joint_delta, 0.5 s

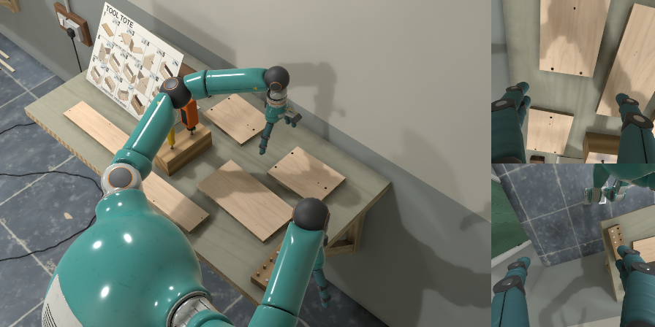R joints 48 138 17 107 -34 105 128, 317 -304 326, 0 0 -100, 0 100 0, 126, tips 0 -75 146, 12 74 147, -12 74 147. L joints 121 66 -73 77 -80 100 -120, 600 247 136, 1 0 -100, -94 -35 0, 126, tips 0 75 146, 12 -74 147, -12 -74 147. Torso joints 360. Base. Camera -165 -908 1605, 32 57 -76, 85 -52 -3

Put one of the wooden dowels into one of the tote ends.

R500500500500500500500500 L496502517602512494498465t500482500i500523500m500523500 B500500500
